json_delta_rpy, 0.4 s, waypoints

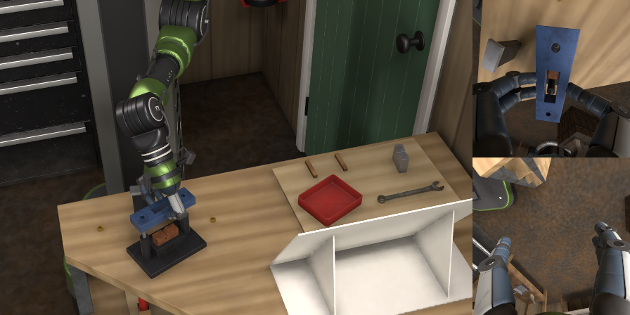R 662 -198 184, 0 0 -100, 100 0 0, 126, tips 0 -75 146, 12 74 147, -12 74 147. L 577 204 124, -5 -5 -100, 72 69 -7, 36, tips 0 27 128, 12 -26 130, -12 -26 130. Base. Camera 1667 448 1285, -74 -6 -67, -8 100 0

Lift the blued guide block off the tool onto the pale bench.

{"right": {"position": {"x": -0.9, "y": -0.2, "z": 0.5}, "rotation": {"roll": 0.0, "pitch": -0.1, "yaw": 0.0}}, "left": {"position": {"x": -2.1, "y": 26.9, "z": 10.4}, "grip": 0.17, "thumb": {"thumb_x": 0.0, "thumb_y": -18.5, "thumb_z": -10.0}, "index": {"index_x": 0.0, "index_y": 14.9, "index_z": -5.8}, "middle": {"middle_x": 0.0, "middle_y": 14.5, "middle_z": -6.0}}, "base": {"forward": 0.2, "left": 0.3, "turn_left": 0.0}}
